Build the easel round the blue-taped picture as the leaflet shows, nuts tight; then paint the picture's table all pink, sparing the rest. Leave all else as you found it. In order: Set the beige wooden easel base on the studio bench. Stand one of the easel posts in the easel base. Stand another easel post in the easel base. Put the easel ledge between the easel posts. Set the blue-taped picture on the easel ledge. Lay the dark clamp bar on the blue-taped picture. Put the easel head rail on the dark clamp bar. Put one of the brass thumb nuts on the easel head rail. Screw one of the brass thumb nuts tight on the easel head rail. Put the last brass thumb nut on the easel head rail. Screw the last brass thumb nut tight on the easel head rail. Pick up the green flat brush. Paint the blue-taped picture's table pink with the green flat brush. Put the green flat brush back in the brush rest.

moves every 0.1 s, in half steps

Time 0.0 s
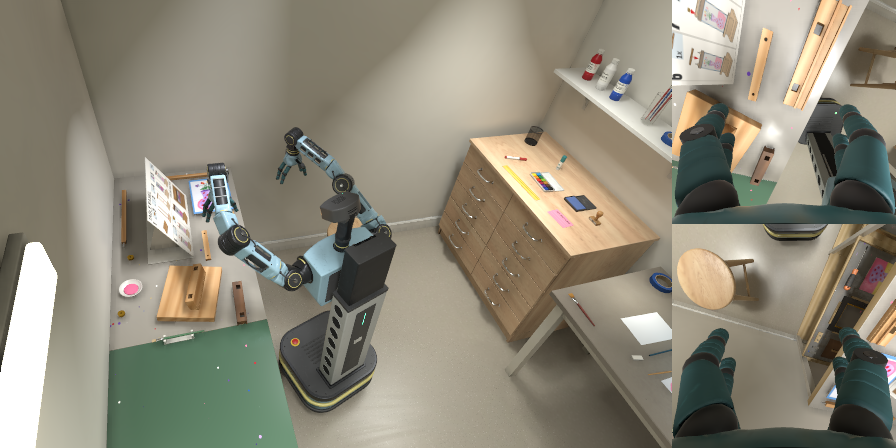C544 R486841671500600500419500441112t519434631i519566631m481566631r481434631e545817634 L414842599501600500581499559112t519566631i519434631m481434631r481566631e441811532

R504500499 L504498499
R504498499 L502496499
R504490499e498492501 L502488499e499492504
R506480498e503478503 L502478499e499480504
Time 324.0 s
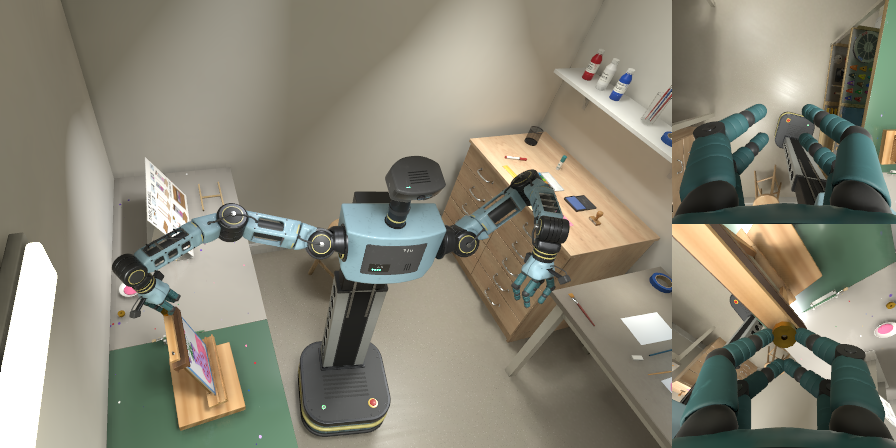C544 R406793445526595518407519533018t519483630i519518631m481505627r481495627e448741487 L666744438504595469408491462036t519526631i519474631m481474631r481526631e681714526

R504498501503514501500t500527486i500459474m500471479r500529479
R504496501505520503500
R504496501504516501500i500459473
hold
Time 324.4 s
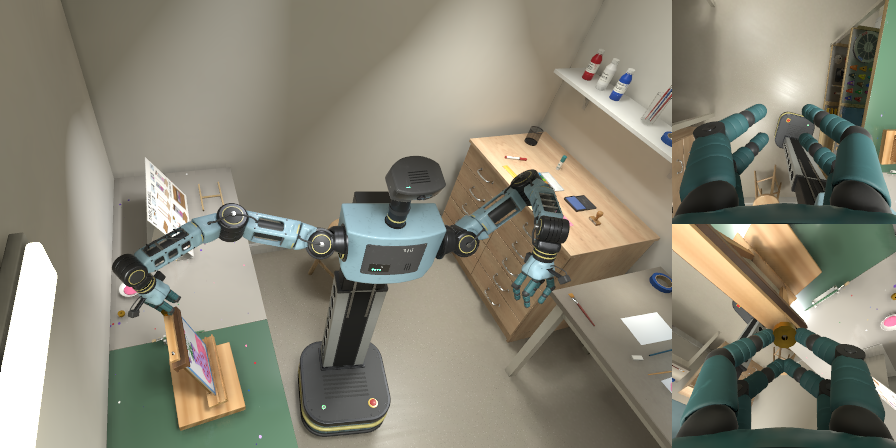C544 R406792445527595518410518541018t518484630i519518631m481505627r481495627e448741486 L666744438504595469408491462036t519526631i519474631m481474631r481526631e681714526

R503498501500504500500
hold
hold
R503498501503506501500
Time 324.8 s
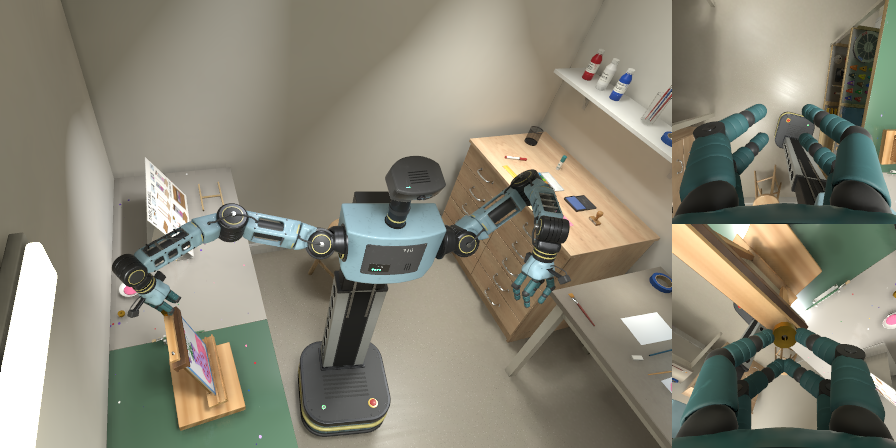C544 R406793445527595518411518542018t518484630i519518631m481505627r481495627e448741487 L666744438504595469408491462036t519526631i519474631m481474631r481526631e681714526

R503498501503510501500
hold
hold
hold
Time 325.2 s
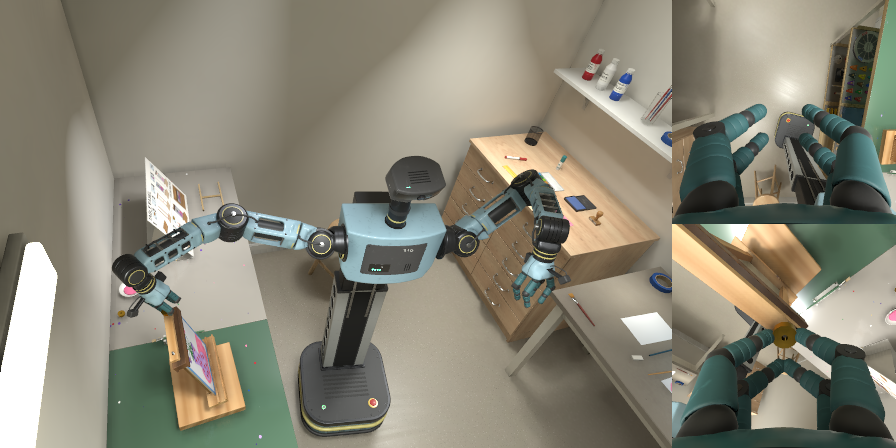C544 R406792445527595518413517546018t518484630i519518631m481505627r481495627e448741486 L666744438504595469408491462036t519526631i519474631m481474631r481526631e681714526

R503498501502506499500
R503498501503510501500
R503498501503510501500
hold
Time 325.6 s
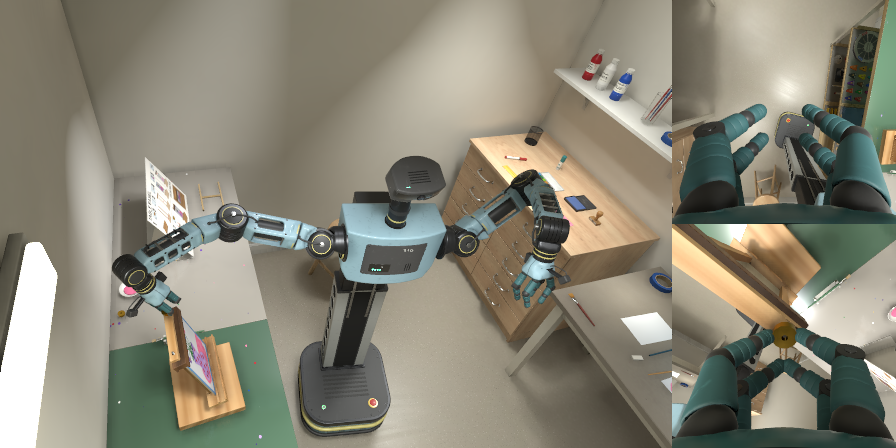C544 R407792445527594518414516549018t518484630i519518631m481505627r481495627e448741486 L666744438504595469408491462036t519526631i519474631m481474631r481526631e681714526

hold
hold
R503498501500506500500
R503498501503510501500
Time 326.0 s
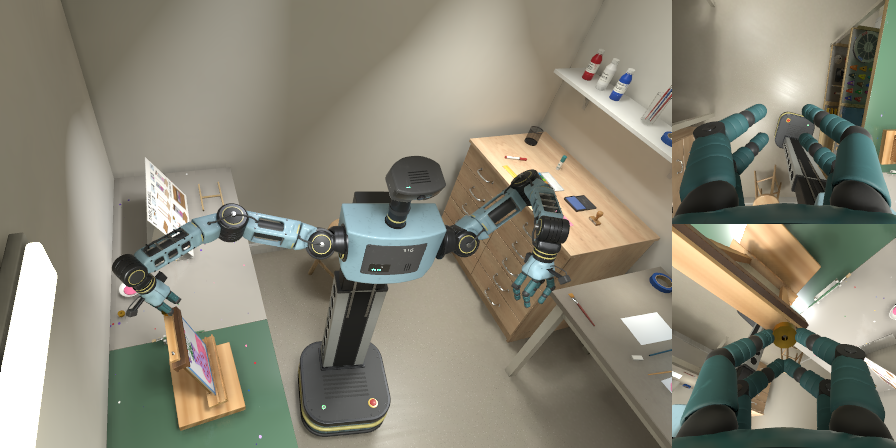C544 R407792445528594518415515551018t518484630i519518631m481505627r481495627e448741486 L666744438504595469408491462036t519526631i519474631m481474631r481526631e681714526

R503498501503510501500
hold
hold
hold
R503498501500506500500i499459473m500471478
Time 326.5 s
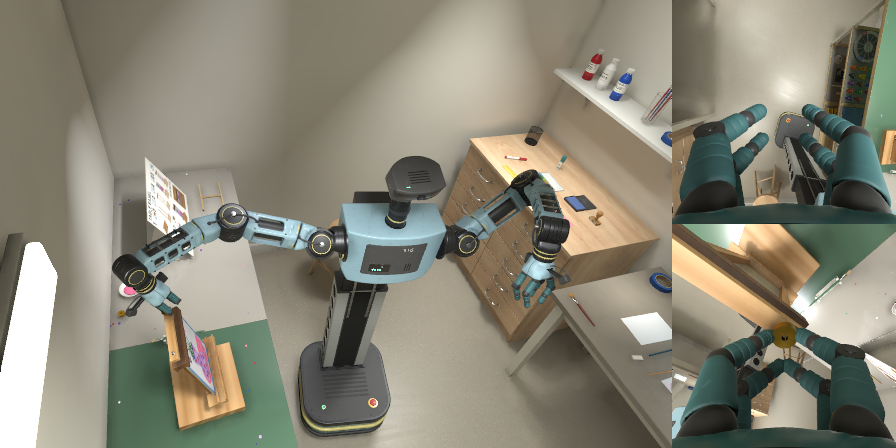C544 R407792445528594518417515553018t518484630i519518631m481505627r481495627e448741486 L666744438504595469408491462036t519526631i519474631m481474631r481526631e681714526

R503498501503510501500i499459473
R503498501503510501500i499459473
Ri498459473
Ri498459473
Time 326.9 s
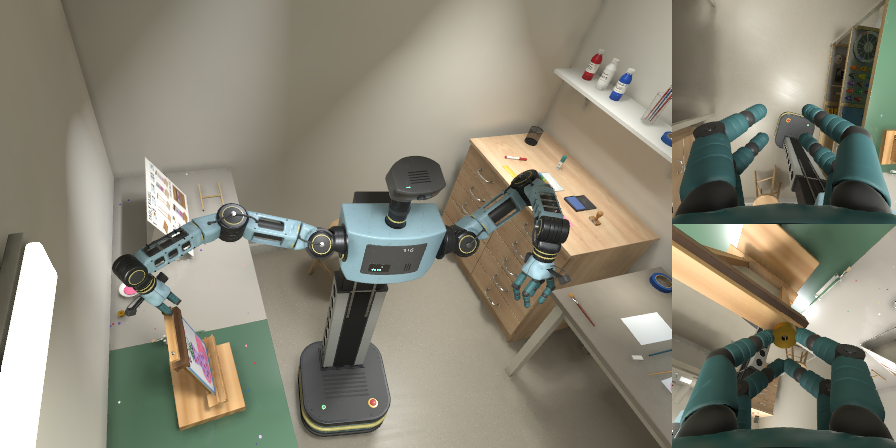C544 R407792445528594518419513557018t518484630i519518631m481505627r481495627e448741486 L666744438504595469408491462036t519526631i519474631m481474631r481526631e681714526

Ri498459473
Ri498459473
Ri498459473
R501498502500506500500i498459473
R503498501503510501500i498459473
R503498501503510501500i498459472
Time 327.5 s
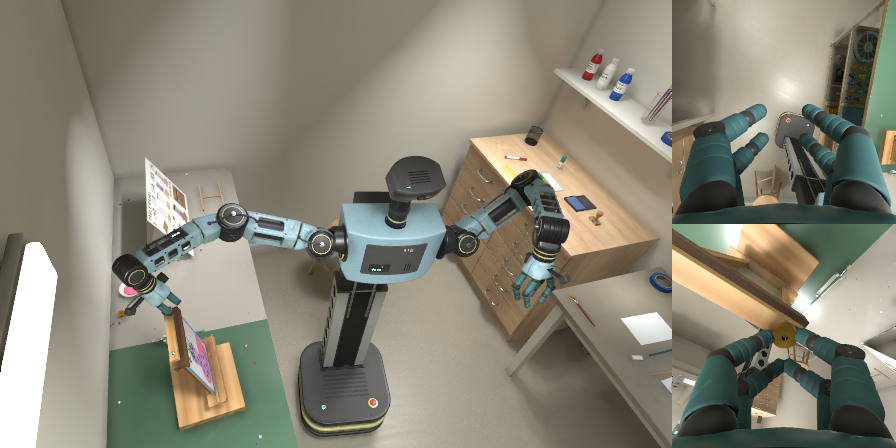C544 R407792445528594518420513559018t517484630i519518631m481505627r481495627e448741486 L666744438504595469408491462036t519526631i519474631m481474631r481526631e681714526

Ri498459473
R501498502500504500500i498459473
Ri498459473
Ri498459473
Rt501521491i498467482m500477485r500523485
Rt500507498i499488496m500492496r500508496
Rt500499500i500501500m500501500r500499500
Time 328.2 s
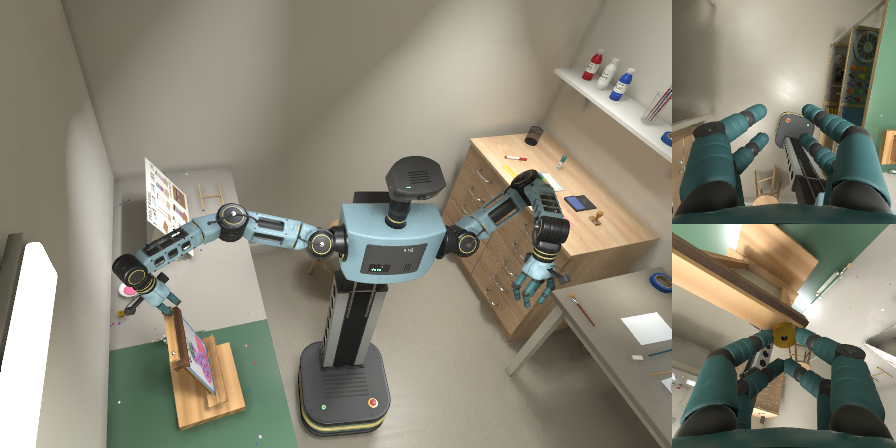C544 R407792445528594517421513560020t517483631i519518631m481505628r481494628e448741486 L666744438504595469408491462036t519526631i519474631m481474631r481526631e681714526

Rt500497500i500503500m500503500r500497500
Rt500496500i500505500m500505500r500495500
R503498501t501489500i500511500m500517502r500484502
Rm500518503r500483503
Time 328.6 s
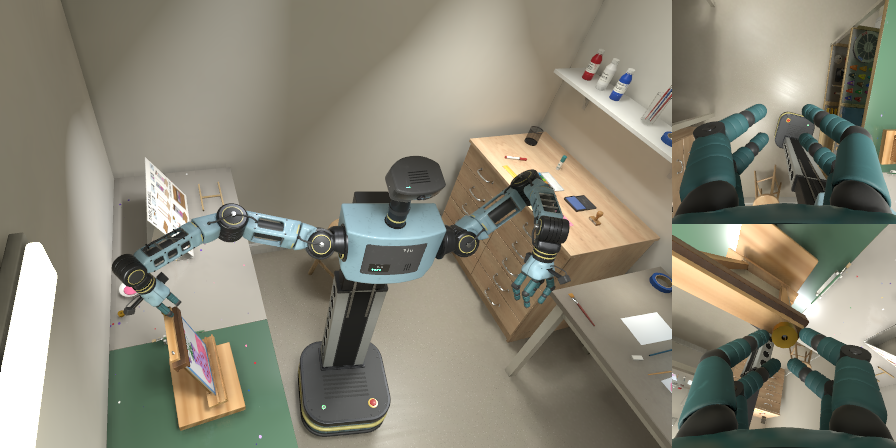C544 R407792445529594517422513561035t518475631i519526631m481515629r481485629e448741486 L666744438504595469408491462036t519526631i519474631m481474631r481526631e681714526

Rt501495501i500505500m500515503r500485503
Rm500509502r500491502
Ri500499500r500495501
Rm500503500r500497500
Ri500499500r500498500
hold
